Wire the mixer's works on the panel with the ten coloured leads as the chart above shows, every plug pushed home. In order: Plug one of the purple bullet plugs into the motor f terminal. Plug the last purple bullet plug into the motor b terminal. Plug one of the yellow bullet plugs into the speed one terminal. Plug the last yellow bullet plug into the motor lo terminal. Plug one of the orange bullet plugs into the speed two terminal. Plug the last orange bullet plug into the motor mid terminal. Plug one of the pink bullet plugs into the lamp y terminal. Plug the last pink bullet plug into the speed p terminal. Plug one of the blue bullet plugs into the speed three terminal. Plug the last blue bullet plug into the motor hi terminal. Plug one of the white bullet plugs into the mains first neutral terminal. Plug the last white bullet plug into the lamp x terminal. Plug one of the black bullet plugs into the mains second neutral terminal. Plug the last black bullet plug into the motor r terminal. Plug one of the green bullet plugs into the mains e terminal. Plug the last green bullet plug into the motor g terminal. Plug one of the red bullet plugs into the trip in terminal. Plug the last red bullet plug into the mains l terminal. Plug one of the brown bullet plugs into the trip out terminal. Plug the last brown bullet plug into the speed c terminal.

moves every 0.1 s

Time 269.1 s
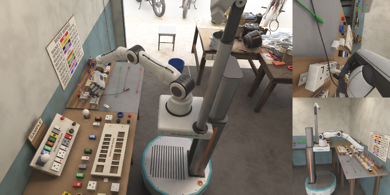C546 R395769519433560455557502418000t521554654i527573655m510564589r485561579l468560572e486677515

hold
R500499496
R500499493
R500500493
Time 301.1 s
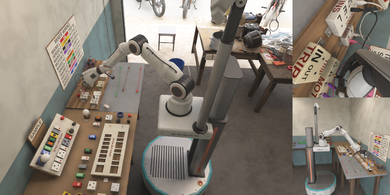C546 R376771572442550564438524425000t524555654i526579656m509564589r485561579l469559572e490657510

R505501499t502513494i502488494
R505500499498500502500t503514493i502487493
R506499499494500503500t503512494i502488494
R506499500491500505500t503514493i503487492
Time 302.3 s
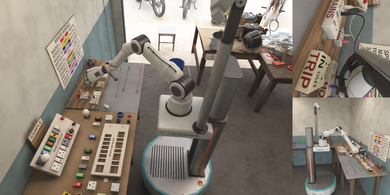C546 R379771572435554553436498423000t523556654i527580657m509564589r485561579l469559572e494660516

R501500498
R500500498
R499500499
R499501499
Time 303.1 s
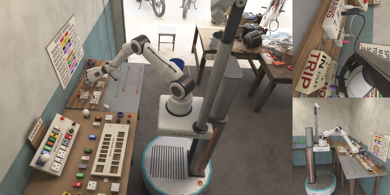C546 R379771572435554553436498423000t523556654i526580657m509564589r485561579l469559572e493660516

hold
hold
hold
R502501499t505522488i504479487r500500501l501500501
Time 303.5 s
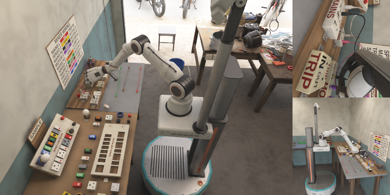C546 R379771572435554553436498423000t523556654i526580657m509564589r485561579l469559572e493660516

R502502499t506528483i505473482
R502505499t506529482i506472481
R502507499r500500499
R503509499
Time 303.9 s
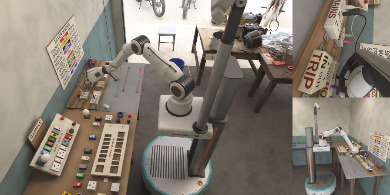C546 R379772572435554553436498423000t522556654i526580657m509564589r486561580l469559573e493661516

R504511498
R504512498
R505513499499500499500
R505513499
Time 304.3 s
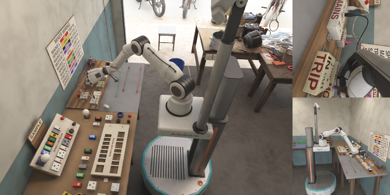C546 R380774572434554553436497423000t519557654i526580657m509564589r486561580l469559572e493662517

R505513499
hold
R504512500
R503511500
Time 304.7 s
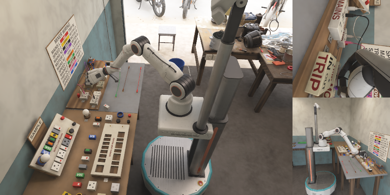C546 R380774572434554552436497423000t519557653i526580657m509564589r486561580l469559572e493663517

hold
hold
R501506500500501499500
R500501499501501499500
R499497500
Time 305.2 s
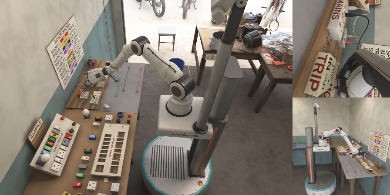C546 R380774572435554553436498424000t519557653i526580658m509564589r486561580l469559572e493662516

R499494500
R500492500
R500490500t508527484i506472481m500500499
R500489500
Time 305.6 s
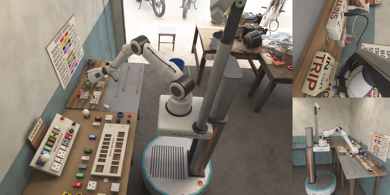C546 R379773572435555553435498424000t521556654i526579658m509564589r486561580l469559572e493661516

R500488500t508530481i506471479
R502493499
R502497499t507526484i505474482l500501499
R501495499t506522487i504478485m500501498r500501497l500501498
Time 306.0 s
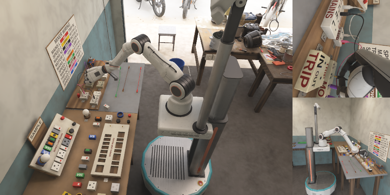C546 R379770572435554553435498424000t521556654i526579658m509564588r486561579l469559572e494659515

R501494499t506518490i503481488m500501497l500501498
R501494499t505514493i502485492m500501498r499501498
R501495499m500500501r499500500
R500496499i501485491m500499502l501499501
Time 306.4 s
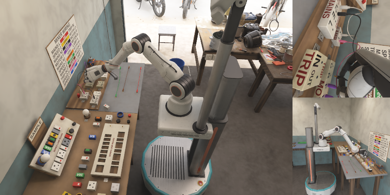C546 R379768572435554553435498424000t522556655i526579658m509565586r485562577l468560570e494657515

hold
hold
Rm500500501r500500501l501500501
R502499499i503486492
R509498498t504512494i502488493
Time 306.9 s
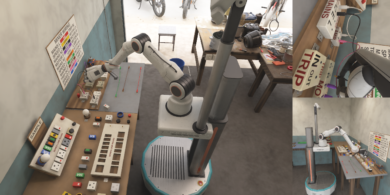C546 R379767572435554553435498424000t522556655i526579658m509564588r485561579l468560572e494657515

R516496496t504511495i502489494
R519495495501500500500t504510495i502490494
R519496494503500498500
R511500495510500493500t504511494i502489493
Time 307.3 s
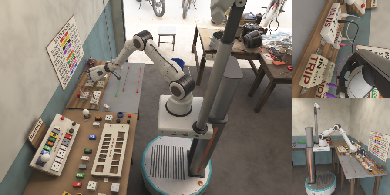C546 R387766570436554555436500424000t522556655i526579657m509564589r485561579l469560572e498652514

R501505496516499489500t504513494i503487493
R491507497512500491500t504514493i503486492
R485506500505500496500t504515492i503485491
R483504503t504516492i502484491
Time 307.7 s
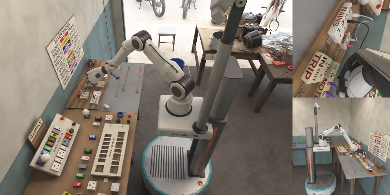C546 R384769570441551563437520425000t522556655i526579657m509564589r485561579l469560572e495651510

R485502503
R492500501
Rt504514493i503486492
Rt504513494i502488493
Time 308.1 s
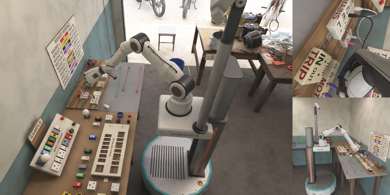C546 R380770571441551563437520425000t522556655i526579657m509564589r485561579l469560572e493654510

Rt504508496i502492495
Ri501492496
hold
Rt502508496
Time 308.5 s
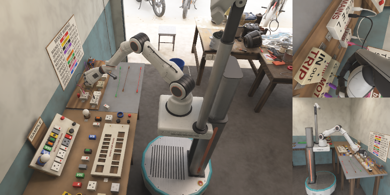C546 R380770571441551563437520425000t523555655i526579657m509564589r485561579l469560572e493654510

R499499500
R496502501
R493504501
R494503500
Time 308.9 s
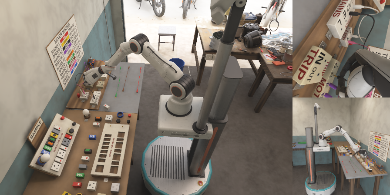C546 R378771572441551563437520425000t523555655i526579657m509564589r485561579l469560572e492656511

R496501500
R497502500
R499502500
R503502499t503509496i502491495
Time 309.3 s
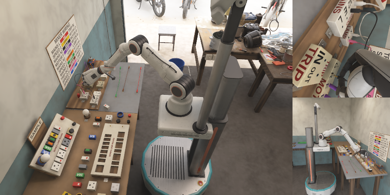C546 R376772572441551563437520425000t522555655i526579657m509564589r485561579l469560572e491658511

R505501499t503511495i502490494
R505501499t503512494i502488493
R506502499498501501500t504514493i503487492
R507501499493501504500t504515493i503485492
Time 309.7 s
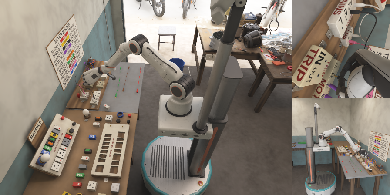C546 R377771572441551562437519425000t522556655i526579657m509564589r485561579l469560572e491657511

R507501500489500507500t504516492i503485491
R507500502485500510500
R506500501485500510500
R505500499492499506500
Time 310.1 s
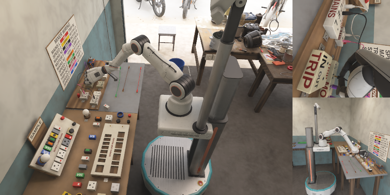C546 R379772573435555552435496424000t522556655i526579657m509564589r485561579l469560572e493661516

R503500498498499502500
hold
hold
R501501498
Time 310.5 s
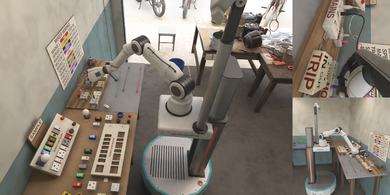C546 R379772572433554551436493423000t522556655i526579657m509564589r485561579l469560572e494662517

R500501498
R500501497
R500502497
hold
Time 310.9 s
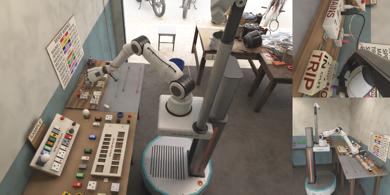C546 R379772572433554551436493423000t522556655i526579657m509564589r485561579l469560572e493662517

R501503498
R502502498
R503502497
R503502497
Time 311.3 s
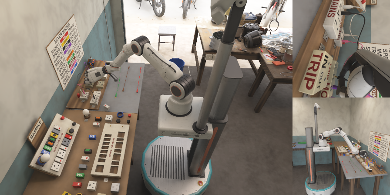C546 R379772572433554551436493423000t522556655i526579657m509564589r485561579l469560572e493662517

hold
hold
R504503496t506524487i505478486m500499501r500500501l501499501
Rt507530481i506472480
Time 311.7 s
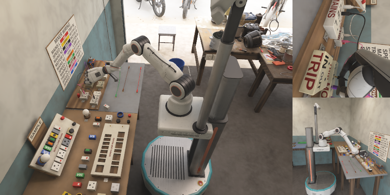C546 R379772572433554551436493423000t522556655i526579658m509564589r485561579l469560572e494662517

R504506496i507471480
R504508496t508531480i507471479r500500499
R504510496
R504512496
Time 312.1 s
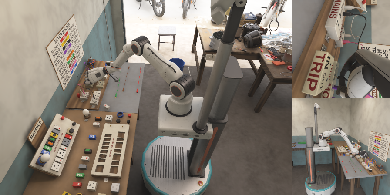C546 R379773572433554551436493423000t521556655i526579658m509564589r486561580l469559573e493663517

R505514496
R506516496
R507517496
R507517497
